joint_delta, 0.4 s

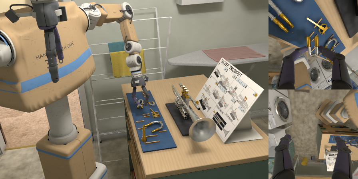R joints 162 26 -124 105 -84 61 27, 297 -258 569, 0 0 -100, -57 82 0, 126, tips 0 -74 146, 0 74 147. L joints 54 87 -118 115 -9 -12 -94, 210 409 84, 27 -26 -93, 93 -17 32, 29, tips 0 22 146, 0 -24 146. Torso joints 716. Base. Camera 728 -716 784, -40 80 -44, 91 42 -6

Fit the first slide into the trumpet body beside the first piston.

L455534485404634730701486t500495499i500506498 B500500500
